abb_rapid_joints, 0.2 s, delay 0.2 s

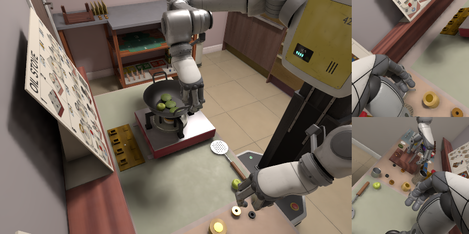R joints 60 59 -53 128 89 -62 -6, 523 -92 269, 0 -1 -100, 11 99 -1, 46, tips 13 19 134, 26 82 135, 7 82 135, -11 44 71. L joints 77 82 -107 140 22 -47 85, 511 233 203, 0 0 -100, -93 36 0, 54, tips 13 -16 134, 25 -86 136, 7 -86 136, -11 -44 71. Torso joints 793. Base. Camera 799 350 699, -32 -64 -69, -90 44 1
T_ROB_R: MoveAbsJ [59.9,58.7,-52.8,127.7,88.6,-62.5,-6.4], vmax, fine, tool0;
T_ROB_R: g_MoveTo 46.4;
T_ROB_R: Set_thumb [13.4,19.3,134.2];
T_ROB_R: Set_index [25.7,81.8,135.2];
T_ROB_R: Set_middle [6.8,81.9,134.9];
T_ROB_R: Set_ring [-10.7,43.6,71.1];
T_ROB_L: MoveAbsJ [77.2,81.9,-107.4,140.2,22.5,-46.5,85.1], vmax, fine, tool0;
T_ROB_L: g_MoveTo 54.4;
T_ROB_L: Set_thumb [12.9,-15.7,134.0];
T_ROB_L: Set_index [25.4,-86.3,135.7];
T_ROB_L: Set_middle [6.5,-86.4,135.8];
T_ROB_L: Set_ring [-11.0,-43.8,70.9];
Set_torso [792.8];
Set_base [0.0,0.0,0.0];

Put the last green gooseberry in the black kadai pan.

T_ROB_R: MoveAbsJ [57.0,47.9,-60.4,130.7,68.8,-61.9,9.3], vmax, fine, tool0;
T_ROB_R: g_MoveTo 46.9;
T_ROB_R: Set_thumb [13.3,19.4,134.2];
T_ROB_R: Set_index [25.7,81.4,135.1];
T_ROB_R: Set_middle [6.8,82.0,134.9];
T_ROB_R: Set_ring [-10.7,43.6,70.7];
T_ROB_L: g_MoveTo 54.0;
T_ROB_L: Set_thumb [13.0,-15.7,134.1];
T_ROB_L: Set_index [25.4,-86.5,135.7];
T_ROB_L: Set_middle [6.5,-86.3,135.8];
T_ROB_L: Set_ring [-11.0,-43.6,70.6];
Set_base [0.0,0.1,0.0];
